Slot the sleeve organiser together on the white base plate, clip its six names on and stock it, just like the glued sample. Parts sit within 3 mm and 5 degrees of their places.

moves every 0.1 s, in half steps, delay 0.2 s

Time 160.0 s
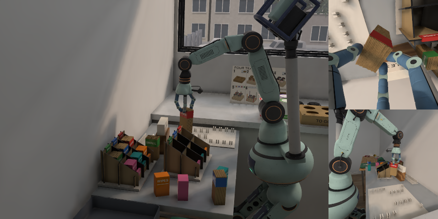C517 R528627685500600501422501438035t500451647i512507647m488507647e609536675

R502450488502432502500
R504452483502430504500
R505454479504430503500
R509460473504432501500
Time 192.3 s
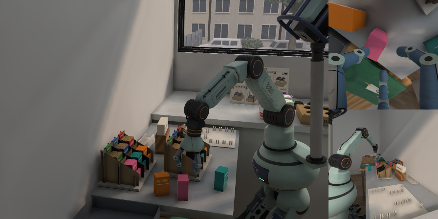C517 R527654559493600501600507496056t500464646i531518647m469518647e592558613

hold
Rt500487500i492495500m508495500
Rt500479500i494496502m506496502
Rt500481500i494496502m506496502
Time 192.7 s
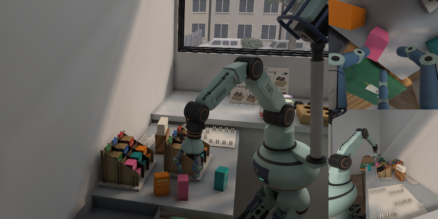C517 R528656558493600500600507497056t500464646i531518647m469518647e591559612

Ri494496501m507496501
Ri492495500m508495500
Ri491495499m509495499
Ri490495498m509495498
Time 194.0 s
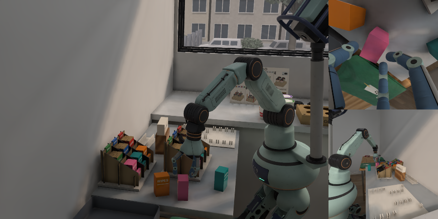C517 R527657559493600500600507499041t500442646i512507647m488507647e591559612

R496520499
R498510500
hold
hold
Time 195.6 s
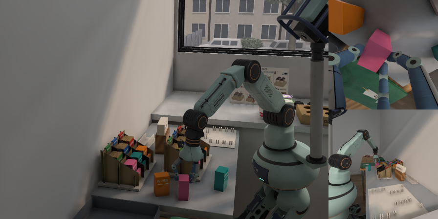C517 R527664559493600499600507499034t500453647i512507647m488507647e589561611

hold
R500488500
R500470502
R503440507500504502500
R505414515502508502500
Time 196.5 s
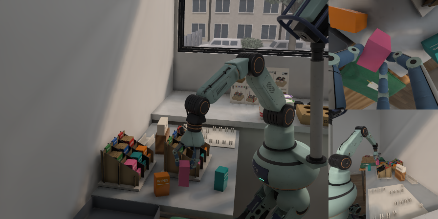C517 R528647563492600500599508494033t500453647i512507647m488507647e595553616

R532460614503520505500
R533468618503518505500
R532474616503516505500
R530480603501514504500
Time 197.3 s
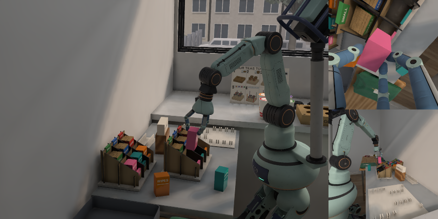C517 R540629604484599504594516471033t500453647i512507647m488507647e620534642

R500502500502500500500
hold
hold
R498504500
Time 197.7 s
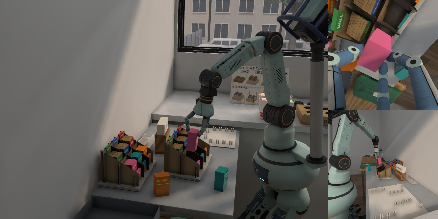C517 R541632607484599505594516470033t500453647i512507647m488507647e620534642

R496512501498500502500
R496530501496502501500
R500548502494502501500
R500564500
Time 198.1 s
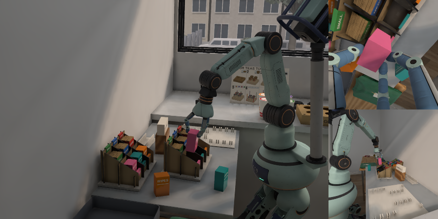C517 R540634607484599505594517469033t500453647i512507647m488507647e619534642

R500572500
R500572500
R500564500
R502550500
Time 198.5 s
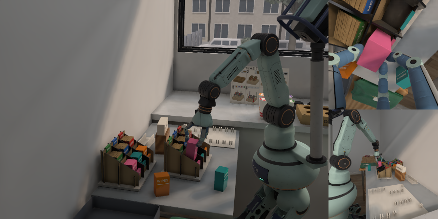C517 R540647607484599502593516468033t500453647i512507647m488507647e614536640

R502534500
R500516500
R500504500
hold
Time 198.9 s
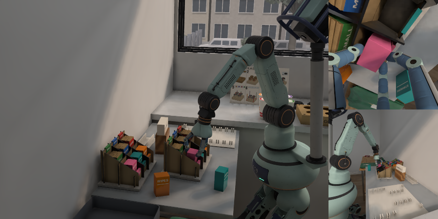C517 R540658607484599502593516468033t500453647i512507647m488507647e608539637

hold
R502504500
R502508500500498502500
R500510500
R500510500
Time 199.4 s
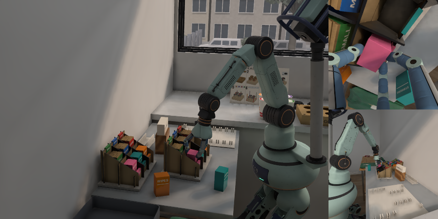C517 R540659607484599502593516468033t500453647i512507647m488507647e608539637

R500508500
hold
hold
Rt500501500i500501500m500501500
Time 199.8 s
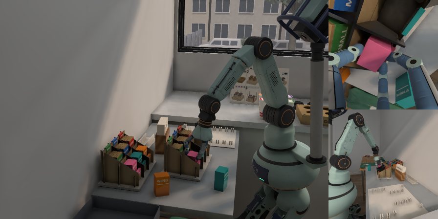C517 R540661607483599502594517469033t500453647i511506646m488506647e607539636

R502502498t500501500i500501500m500501500
Rt500499500i501500500m499500500
R504492499t500497500i503501500m497501500
R502456500t500496500i504501500m496501500
R502422500
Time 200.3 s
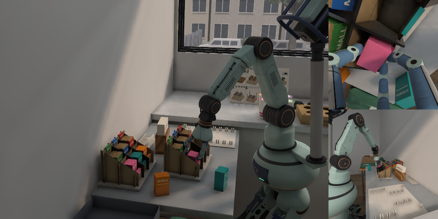C517 R541661607483599502594517469035t500451647i511508646m488507647e607539636

R502438500t500501500i508504500m492504500
Rt500505500i516509500m484509500
Rt500507500
R498500500t500509500m491506500
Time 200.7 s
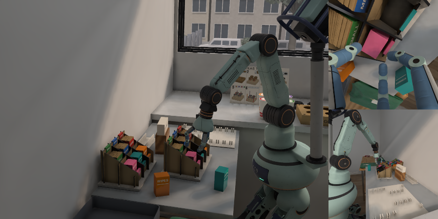C517 R541650607483598501594517469043t500448647i516509646m483509647e614536639

Rt500509500
R500500500t500510500
R501502496
R514504483500502498500
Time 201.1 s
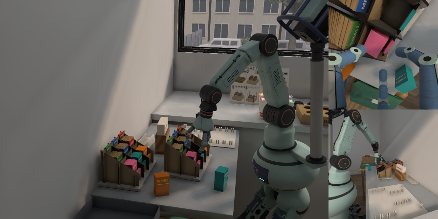C517 R541649607483599502594517469058t500458647i530517646m470517647e614536639

R533506462501504496500
R558512433499510494500
R580518407498516491500
R591520397498518489500
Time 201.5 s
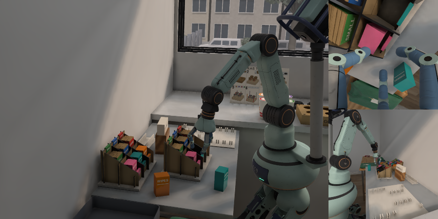C517 R543650605484599502593516468054t500465647i530517646m470517647e614536638

R588520399501516488500
R571516420500512490500
R550512441497508493500
R527506471
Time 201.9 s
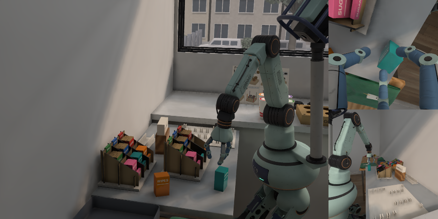C517 R562654583491600504590510457054t500465647i530517646m470517647e614538631

R510502490498502498500
hold
hold
Rt500492499i492496500m507496499
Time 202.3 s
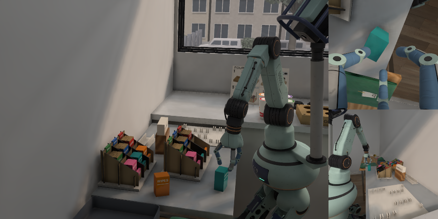C517 R570656575494600504588507453054t500465647i530517646m470517647e614539627

Rt500481500i494497502m506496502
Rt500480500i494497502m506496502
Rt500485500i494496502m506496502
Ri492495500m509495500
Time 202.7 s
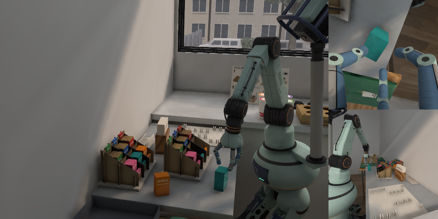C517 R570656575494600504588507453053t500457647i526515647m474515647e614539627

Ri491495499m510495498
Ri491495498m509495498
hold
Rm503498499
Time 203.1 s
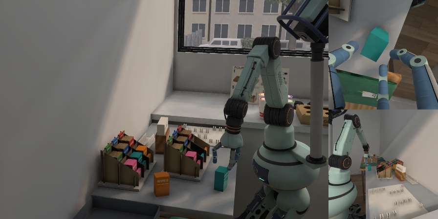C517 R570656575494600504588507453050t500442647i518510648m482510648e614539627

hold
hold
R498510500502498500500
R498522500
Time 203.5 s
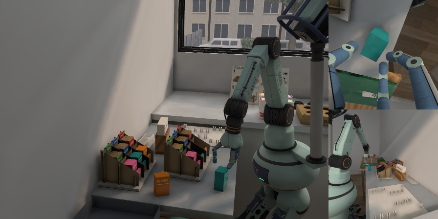C517 R570656575494600504588507453041t500442647i512507647m488507647e614539627

R498532500
R498536500
R498530502
R496520501
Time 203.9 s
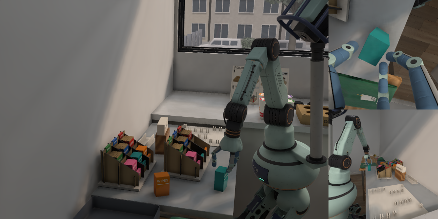C517 R569661575494600504588507454041t500442647i512507647m488507647e612540625

R498510502
hold
hold
Rt500511500
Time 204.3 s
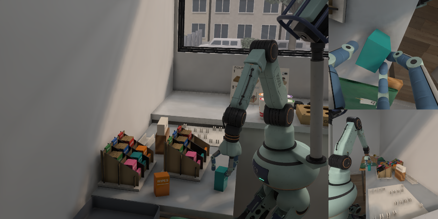C517 R569665575494600504588507454041t500442647i512507647m488507647e610542623

hold
hold
Rt500504500
Rt500505500i499499500
Rt500507499i499498499
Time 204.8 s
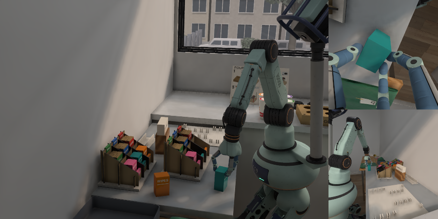C517 R569664575494600504588507454035t500451647i512507647m488507647e610542623

Rt500507499m501498500
Rt500507498i498497498m501497499
Ri498496498m501496499
Ri498494498m501495498
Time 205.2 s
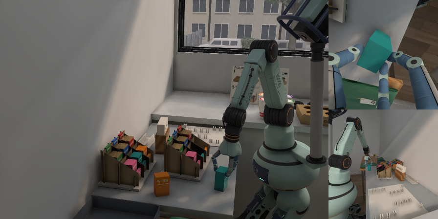C517 R569664575494600504588507454034t500454647i512508647m488508647e610542623

hold
hold
R500488500
R500472502
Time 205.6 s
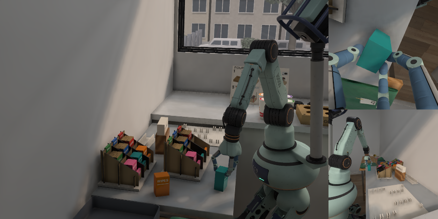C517 R569665575494600504588507454033t500453646i512507646m488507646e610542623

R495442511500496500500
R488416526502494502500
R475416558501494504500
R464430586501492504500
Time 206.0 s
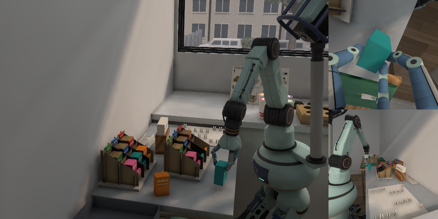C517 R568656577494600504589508455033t500453646i512507646m488507646e613539626

R457444601503490505500
R453450608505490505500
R453454610505490505500
R453454610503490505500
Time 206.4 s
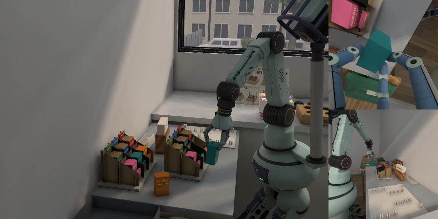C517 R560641595490599504591511461033t500453646i512507646m488507646e622534640

R454456606503490505500
R455464599503492505500
R468490571503496505500
R483514539503498503500
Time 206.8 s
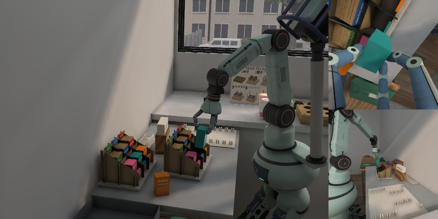C517 R551632615487599504594514467033t500453646i512507646m488507646e629531647

R492518517
hold
hold
hold
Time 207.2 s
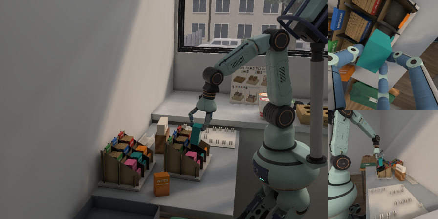C517 R546633626485599505594516470033t500453646i512507646m488507646e629531648

R500506500
R498514502
R498532502
R500548500498500500500
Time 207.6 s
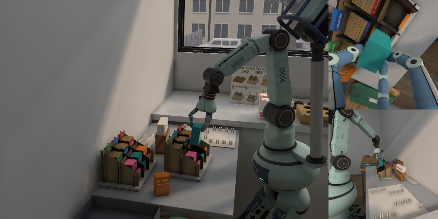C517 R546634626485599505594516470033t500453646i512507646m488507646e629531648

R500564500
R500574500
R500572500
R502566500
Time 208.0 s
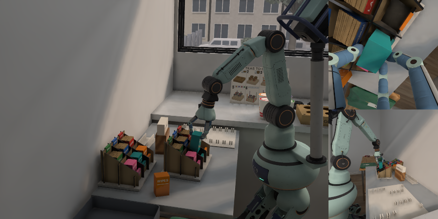C517 R546643626486599505594515469033t500453646i512507646m488507646e624532646

R502548500
R502532500
R500516500
hold
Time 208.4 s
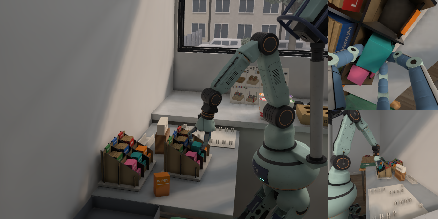C517 R546658626486599505594515469033t500453646i512507646m488507646e616535643

hold
hold
R502504500
R502510500500502498500
R500512500
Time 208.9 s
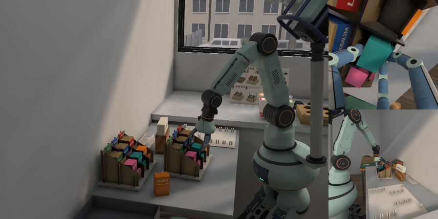C517 R546659626485599504594515469033t500453646i512507646m488507646e614536643

R498512500
R500508500
hold
hold
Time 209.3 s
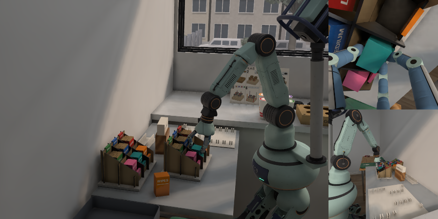C517 R546661626486599505594514469033t500453646i511507646m488507646e612536642

hold
Rt500500501i501500500m500501500
R502502498t500501500i499500500m500500501
R504502499t500498500i502501500m498501500
R504492499t500497500i503502500m497501500
R502454498t500498500
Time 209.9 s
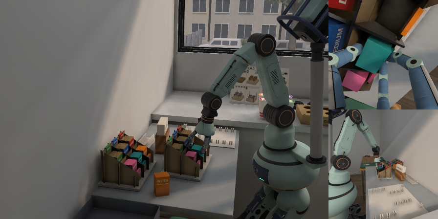C517 R547662626486599505594515469034t500451646i511507646m488507647e612536642

R500422500i502501500m498501500
R502440500t500501500i506503500m494503500
R500478500t500504500i516509500m484509500
Rt500506500
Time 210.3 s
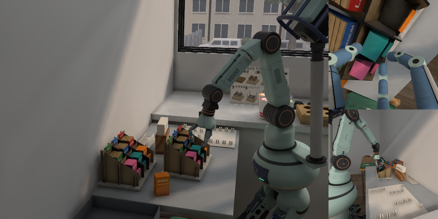C517 R547651626486599505594515469040t500449646i514509646m485508646e619534644

Rt500508500
Rt500509500
Rt500510500
Rm499501500
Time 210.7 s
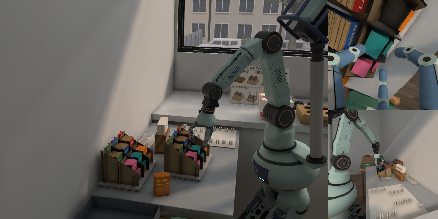C517 R547650626486599505594514469057t500456646i529517646m471516646e620533645

hold
R495488493500502500500
R489472483500508500500
R469474454498518500500
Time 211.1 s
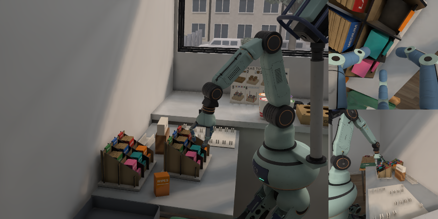C517 R547650626486599505594515469054t500464646i530517646m470517646e620533645

R446490420497526497500
R429500396495536497500
R424502389495544497500
R423502386495548497500
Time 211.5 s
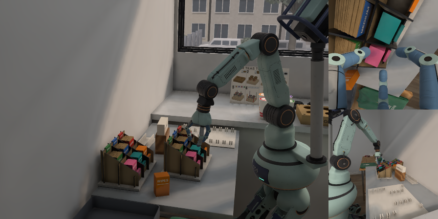C517 R541646616488599505589514457054t500465646i530517646m470517646e615535641

R422502388495550497500
R422502388495550497500
R424502389497550497500
R429502396496546499500
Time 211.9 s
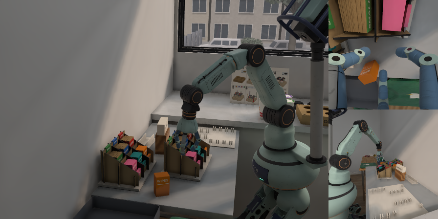C517 R522646589493600506566509426054t500465646i530517646m470517646e597547628

R433502403498540500500
R443510418498532500500
R450526429498526502500
R465538453498518502500
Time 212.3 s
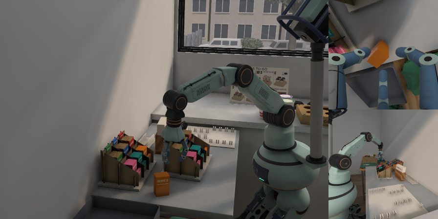C517 R509646570497600507542508410054t500465646i530517646m470517646e582567613

R481544475498514500500
R492532492
R496514499500502502500
hold
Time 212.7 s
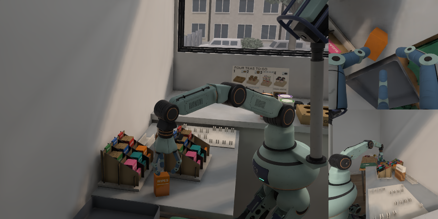C517 R502655559499600507527507404054t500465646i530517646m470517646e574586605

R500500500
R500500500t500494500i496498500m503499500
Rt500479501i494496502m506497502
Rt500479500i494496502
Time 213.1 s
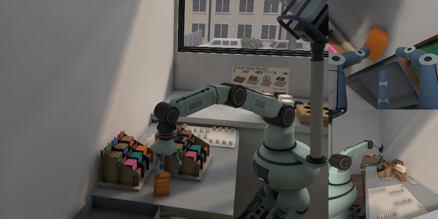C517 R502656559498600507526507404054t500465646i530517646m470517646e574587604

Ri494496502m506496502
Ri493496500m508495500
Rt500498500i491495499m509495499
Ri491495498m510494498
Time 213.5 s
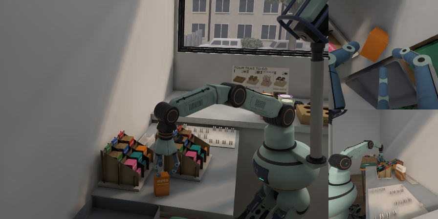C517 R502656559498600507526507404058t500443647i523513648m476514649e574587604

Ri493496498m508495498
Ri495497499
hold
hold
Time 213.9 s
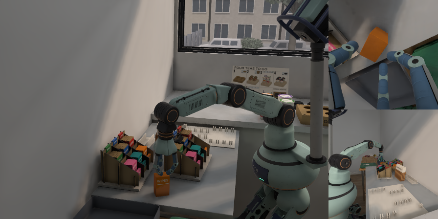C517 R502656559498600507526507404044t500442647i514508647m486508647e574587604

hold
R496508501500502500500
R494518501500502498500
R496530501
R498536500
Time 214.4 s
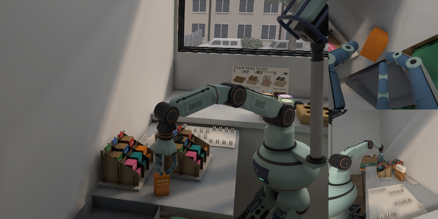C517 R501656559498600507526507404040t500442647i511507646m488507646e573587604

R500530502
R499522504
hold
hold
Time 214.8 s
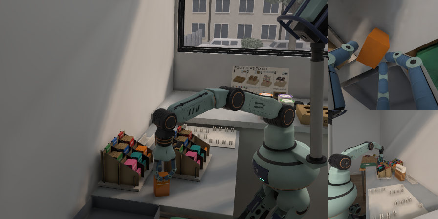C517 R501663559499600507526507404040t500442647i511506646m488507646e572590604

R500500500
hold
Rt500511500
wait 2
Rt500504500
